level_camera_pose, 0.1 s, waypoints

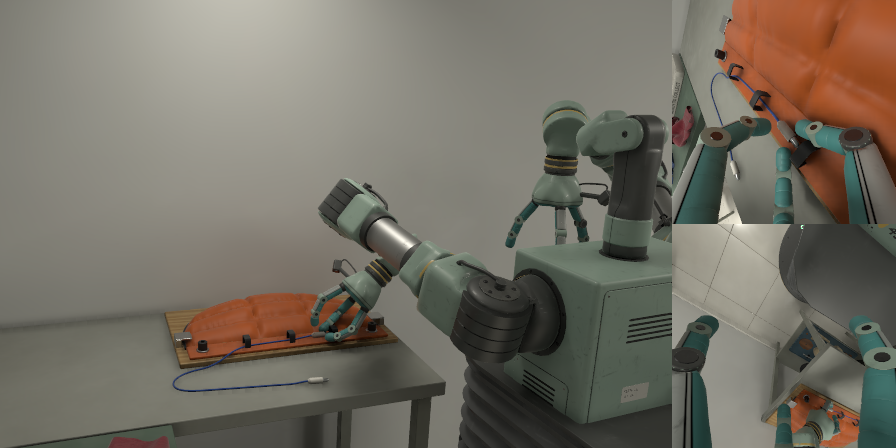R 427 350 1243, 0 100 0, -92 0 -39, 142, tips 0 -82 147, 71 41 147, -71 41 147. L -6 567 1336, -69 68 -25, 2 36 93, 31, tips 0 22 145, 21 -12 146, -20 -12 146. Base. Camera 607, 1 24 97, 100 -3 0
R607587561500600500408500461142t500500500i500500500m500500500 L498642584431568475502536593031t500500500i500500500m500500500 B500500500

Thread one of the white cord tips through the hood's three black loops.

L498641584432568475502537593043t500511502i503498500m495498501
